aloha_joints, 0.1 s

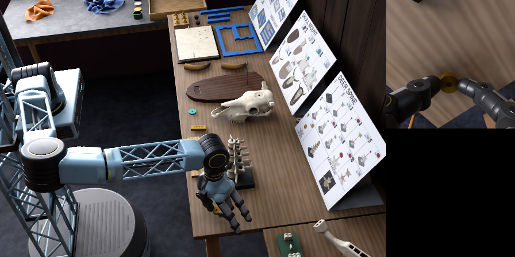R joints 81 82 78 94 97 -78 -125, 631 -438 887, 0 -1 -100, 72 -69 0, 19, tips 0 -24 175, 30 105 172, 0 18 177, -30 103 172. Torso joints 553. Base. Camera 535 -1292 2041, 4 74 -67, 99 -12 -8
[1.413, 1.429, 1.367, 1.639, 1.694, -1.361, -2.174, 0.12, 0.000, -0.024, 0.175, 0.030, 0.105, 0.172, 0.000, 0.018, 0.177, -0.030, 0.103, 0.172, 0.553, 0.000, 0.000, 0.000]

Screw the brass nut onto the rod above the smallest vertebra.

[1.392, 1.385, 1.407, 1.647, 1.746, -1.405, -2.249, 0.03, 0.000, -0.016, 0.173, 0.030, 0.101, 0.174, 0.000, 0.005, 0.173, -0.030, 0.095, 0.175, 0.553, 0.000, 0.000, 0.000]
